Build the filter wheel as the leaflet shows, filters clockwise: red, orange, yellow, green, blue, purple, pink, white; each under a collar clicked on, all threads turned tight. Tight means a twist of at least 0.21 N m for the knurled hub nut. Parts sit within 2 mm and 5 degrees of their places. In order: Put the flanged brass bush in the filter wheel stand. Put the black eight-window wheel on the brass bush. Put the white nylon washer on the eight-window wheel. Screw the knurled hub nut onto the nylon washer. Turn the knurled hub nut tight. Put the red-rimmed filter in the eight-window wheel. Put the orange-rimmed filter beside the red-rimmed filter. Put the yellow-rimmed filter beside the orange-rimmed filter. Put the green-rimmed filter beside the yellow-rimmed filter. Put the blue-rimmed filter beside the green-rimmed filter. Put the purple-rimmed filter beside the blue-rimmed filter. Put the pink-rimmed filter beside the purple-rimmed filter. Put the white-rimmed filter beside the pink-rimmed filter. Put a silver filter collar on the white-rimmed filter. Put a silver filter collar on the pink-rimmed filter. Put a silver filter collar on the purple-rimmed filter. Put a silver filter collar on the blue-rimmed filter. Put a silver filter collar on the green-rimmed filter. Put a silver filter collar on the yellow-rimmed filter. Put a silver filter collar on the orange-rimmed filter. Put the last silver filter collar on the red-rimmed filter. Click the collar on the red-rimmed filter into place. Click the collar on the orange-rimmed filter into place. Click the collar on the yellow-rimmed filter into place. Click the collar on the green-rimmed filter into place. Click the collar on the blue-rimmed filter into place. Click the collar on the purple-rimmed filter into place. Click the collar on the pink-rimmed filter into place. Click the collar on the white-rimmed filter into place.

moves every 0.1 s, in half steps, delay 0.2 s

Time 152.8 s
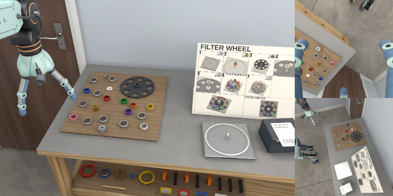C539 R421630413500600501400500504142t500418647i571541647m429541647e415554327

hold
B503499500
B512498500
B525497500
B537495500
B546493500
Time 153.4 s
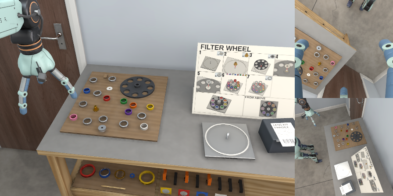C539 R422630415500600501400500504142t500418647i571541647m429541647e416554329

B555491500
B560491500
B562490500
B562490500
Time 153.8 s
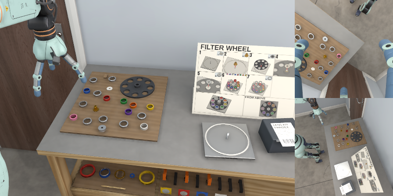C539 R426630437500600501400500504142t500418647i571541647m429541647e419554348

B561491500
B557492500
B551492500
B542493499
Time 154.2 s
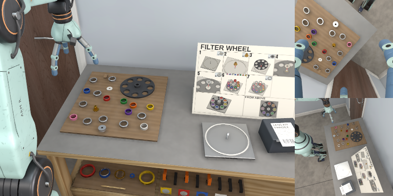C539 R431630465500600501400500504142t500418647i571541647m429541647e425554375

B531495499
B519497500
B507499501
hold
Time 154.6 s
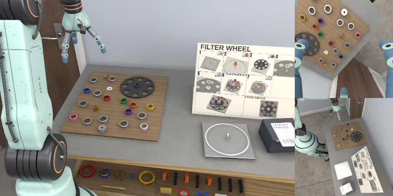C539 R435631482500600500400500504142t500418647i571541647m429541647e429554394

hold
hold
hold
hold
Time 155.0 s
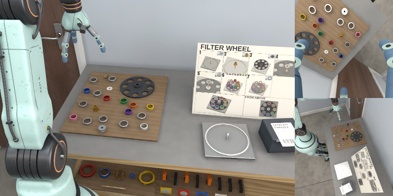C539 R435630481500600501400500504142t500418647i571541647m429541647e429554396

hold
hold
R501520501500504500500t500512500i490494500m510494500
R501542501499510501500
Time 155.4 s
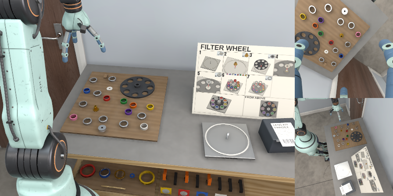C539 R435630482500600501400500504142t500418647i571541647m429541647e429554396

R503568503497512500500t500511499i491495499m509495499
R504584504500510500500t500507499i491495499m509495499
R504594504501510499500t500506500i490495500m510495500
R503596503501512499500t500505500i489494500m511494500
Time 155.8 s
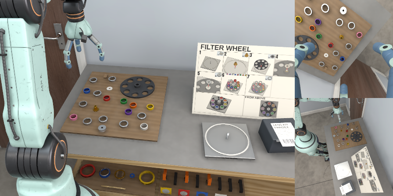C539 R435641483500600500401500510122t500431647i560534647m440534647e429555399

R503596503500512500500t500506500i489494500m511494500
R504594504500510500500t500507500i490494500m510494500
R504596504500510500500t500508500i490494500m510494500
R504592504503512500500t500508500i490494500m510494500
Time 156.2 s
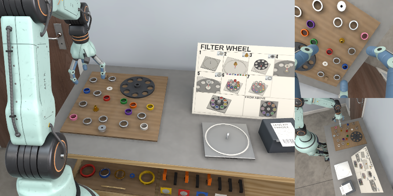C539 R436662483500600499402500519098t500439646i547527647m453527647e430558406

R503584503503512500500t500509500i490494500m510494500
R503572503500510500500t500509500i490494500m510494500
R501554501500510500500t500510500i490494500m510494500
R501536501501510499500t500512500i490494500m510494500
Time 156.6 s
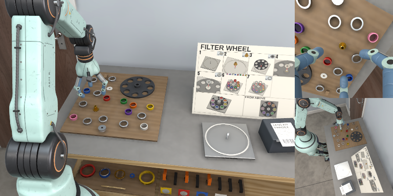C539 R437682484500600500404500527073t500449647i536521647m464521647e431563416

R501518499501506499500t500512500i494497500m506497500
Rt500512500i496497500m504497500
R500500500t500512500i496498500m504498500
Rt500503499i494497498m506497498
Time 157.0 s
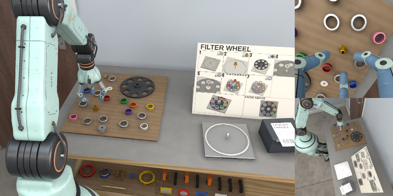C539 R437689484500600500405500532048t500463647i526515647m474515647e431566421

Rt500511496i482490493m518490493
Rt500502500i498499500m502499500
R500518500t500509498i493495497m507495497
R503546500t500499502i509505503m491505503
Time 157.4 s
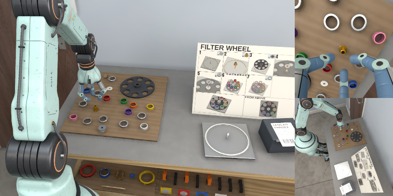C539 R437689485500600500405500532024t500474645i515509643m485509643e431566421

R501558501
R501552501
R500536500
R500520500
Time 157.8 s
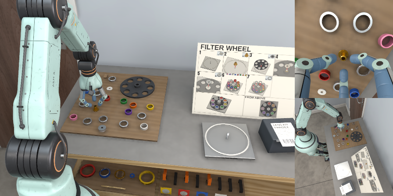C539 R437698485500600500405500532032t500475646i521512646m479512646e432570426

R500508500
hold
hold
Rt500502500i499499500m501500500
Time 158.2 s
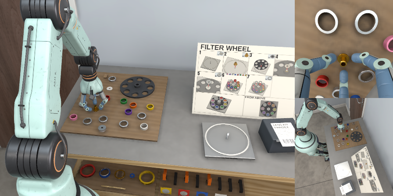C539 R437702485500600500405500532036t500474646i523513646m477513646e432573429

Rt500504500i497498500m503498500
Rt500504500
Rt500504500i497498500m503498500
Rt500504500i497498500m503498500
Rt500504500i497498500m503498500
Rt500504500i497498500m503498500
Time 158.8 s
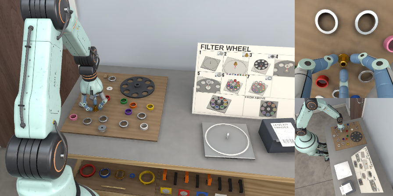C539 R437702485500600500405500532029t500479646i520511646m480511646e432573429

Rt500504500i497498500m503498500
Rt500504500i497498500m503498500
Rt500504500i496498500m504498500
Rt500504500
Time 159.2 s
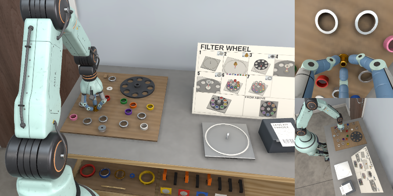C539 R437702485500600500405500532020t500484646i516509646m483509646e432573429

Rt500505500i496498500m504498500
Rt500505500i496498500m504498500
Rt500499500i501500500
Rt500504497i494497497m505497497
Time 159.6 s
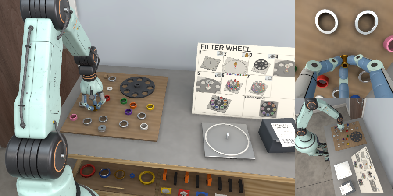C539 R437702485500600500405500532012t500488647i513508646m487507646e432573429

Rt500511494i487492492m512493492
Rt500512493i485492491m513493491
Rt500511495
Ri486492492m512493493
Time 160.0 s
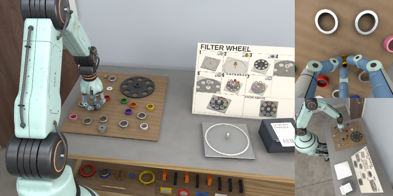C539 R437702485500600500405500532009t500490646i512507646m489506646e432573429

R500494500
R500486500
R501470499
R504452499
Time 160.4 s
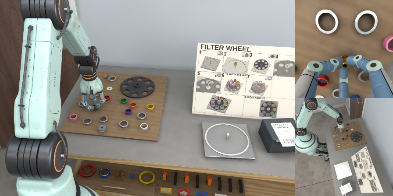C539 R437701485500600500405500532008t500490646i512507646m489506645e432572429

R530446491
R564454478
R587470471m513493493
R599488465t500511494i485491491m514492492
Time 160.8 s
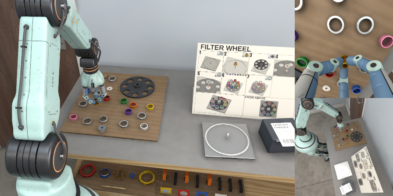C539 R442692483500600500405500532008t500490646i512507646m489506646e433568423

R602500465t500513492i483490489m516491490
R602502465500502500500i482489488m517491489
R602500465t500514492i481489488m518490489
R602500465m518490488
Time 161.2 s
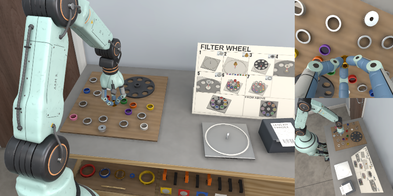C539 R464689475500600500405500532008t500491646i512507646m489506646e440565418

R602500465
R602500465
R602500465
R603500467
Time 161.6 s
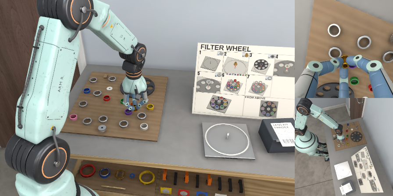C539 R486689467499600501406499533008t500491646i512507646m489506645e450566416

R603500467
R605502466
R602500465
R603500464
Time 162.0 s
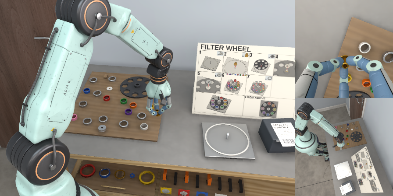C539 R508689460499600501406499533008t500491646i512507646m489506645e460569414

R602500465
R603500467
R602500465
R602502465
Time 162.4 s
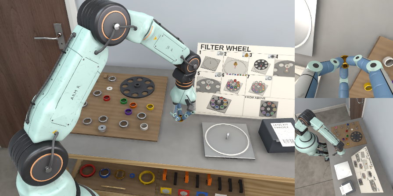C539 R531689452499600500406499533008t500491646i512507646m489506645e472574412

R603502464
R602500465
R592500469
R577500474
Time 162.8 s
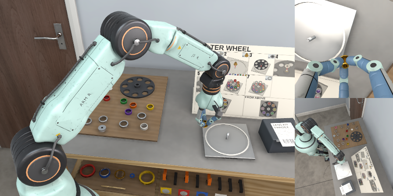C539 R553689443499600500406499533008t500491646i512507646m489506645e485582410

R559500481
R540500487
R521500494
R509500497500500500500i480489487
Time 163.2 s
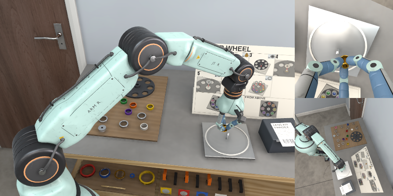C539 R569689438500600500406500533008t500491646i512507646m489506645e495591407

hold
hold
hold
R501504501
R504508502
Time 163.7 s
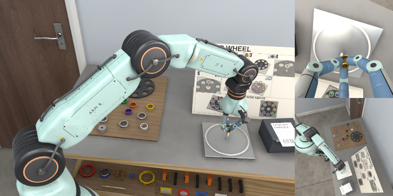C539 R571689438500600500406500533008t500491646i512507646m489506645e497593406

R506508500
R507508502
R507510502
R506510503
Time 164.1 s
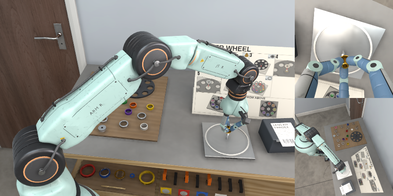C539 R572691438500600500406500533008t500491646i512507646m489506645e497595406

R503510500
R500510500
R500512500
R500512500
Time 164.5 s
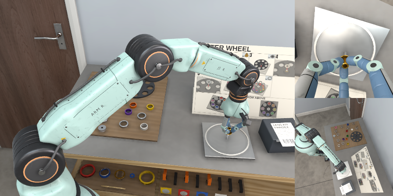C539 R573693438500600500406500533008t500491646i512507646m489506645e499597407

R500512500
R500512500t500513493i480488487m519491489
R500512500
R500510500
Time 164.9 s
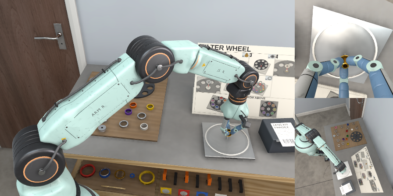C539 R573695438500600500406500533008t500491646i512507646m489506645e499598407

R500510500
R500510500
R500512500
R500512500
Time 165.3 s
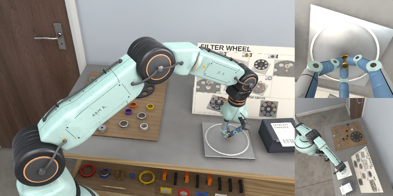C539 R573698438500600500406500533008t500491646i512507646m489507646e500599407

R500512500
R500512500
R500512500
R500510500
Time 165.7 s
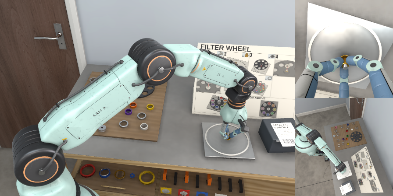C539 R573700438500600500406500533008t500491646i512507646m489507646e500600408

R500508500
R500506500
R500500500
hold
hold
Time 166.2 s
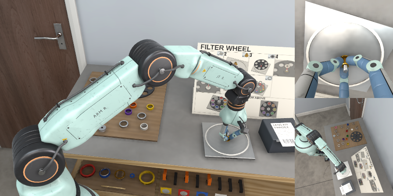C539 R572702438500600500406500533008t500491646i512506646m489507646e501601408

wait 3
Rt501511494i482491489m516491490
Rt500505498i492496496m507496497
Rt500499500i501500500m499500500
Rt500497500i502501500m498502500
R501502499t500495500i504502500m496502500
Rt500483500i512507500m487507500
Rt500481500i515509500m484509500
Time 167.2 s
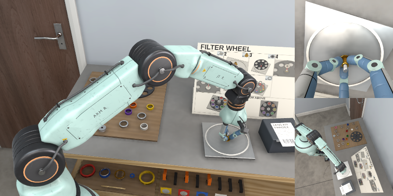C539 R572702438500600500406500533012t500488646i514508646m487508646e501601408

Rt500486500i510506500m489506500
hold
hold
R500498500
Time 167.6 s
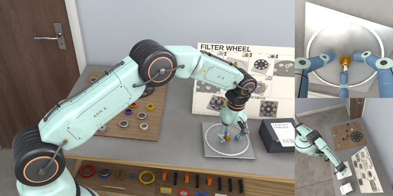C539 R573702438500600500406500533045t500470646i526515646m474515646e501601408

R500488500
R499476499
R496460501
R491446508
R468454530
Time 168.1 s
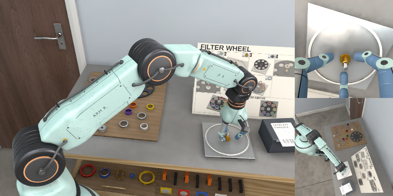C539 R573699438500600500406500533045t500469646i527515646m473515646e500600407

R441476554
R425492569
R425498569
R424500571
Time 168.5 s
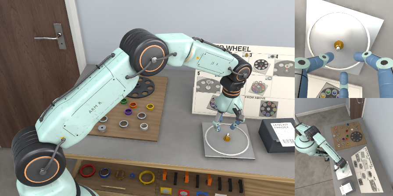C539 R566691444500600500406500533045t500469646i527515646m473515646e494593410

R425500569
R425500569
R425500569
R425500569
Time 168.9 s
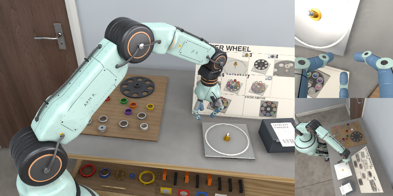C539 R549691460500600500406500533045t500469646i527515646m473515646e485588417

R425500569
R427500568
R425500569
R425500569
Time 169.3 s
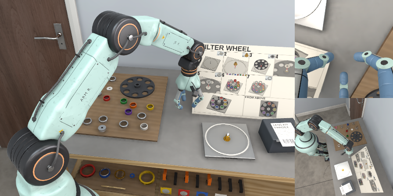C539 R533691476500600500406500533046t500469646i527515646m473515646e477587424

R425500569
R425500569
R427500568500500500500
R427500568
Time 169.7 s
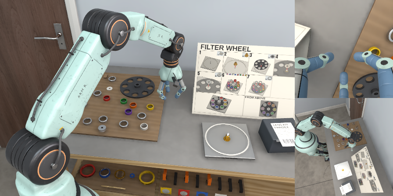C539 R517691491500600500406500533046t500469646i527515646m473515646e469588431

R424500571
R425500572
R425502569
R433504563
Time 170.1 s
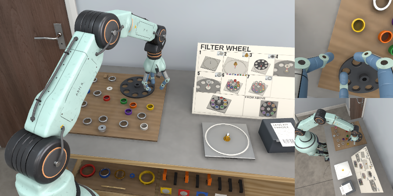C539 R501690507500600500406500533046t500469646i527515646m473515646e462591438

R443504553
R458504540
R471504527
R484502515
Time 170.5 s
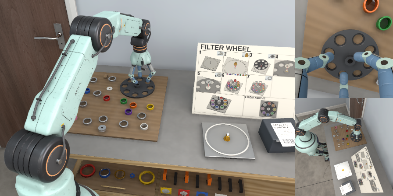C539 R486691521500600500406500533046t500469646i527515646m473515646e456598445

hold
hold
hold
hold
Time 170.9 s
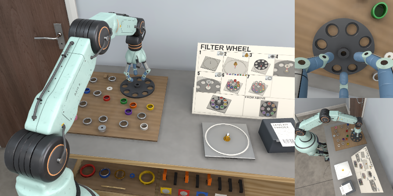C539 R482691524500600500406500533046t500469646i527515646m473515646e454601447

R501518499
R500538497
R500544497
R500540500
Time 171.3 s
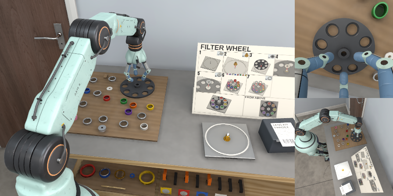C539 R482693524500600500406500533046t500469646i527515646m473515646e454601447

R500528500
R500514500
R500504500
hold
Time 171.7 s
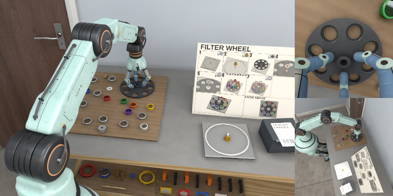C539 R482701524500600500406500533046t500469646i527515646m473515646e455605449

hold
Rt500504500i497498500m503498500
hold
Rt500504500i497498500
Rt500504500i497498500m503498500
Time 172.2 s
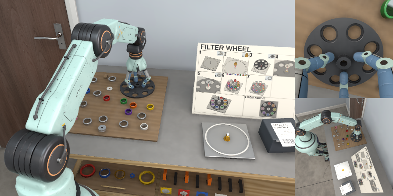C539 R482702524500600500406500533042t500471646i526515646m474515646e455605449

Rt500504500i497498500m503498500
Rt500504500i497498500m503498500
Rt500504500i497498500m503498500
Rt500504500i497498500m503498500
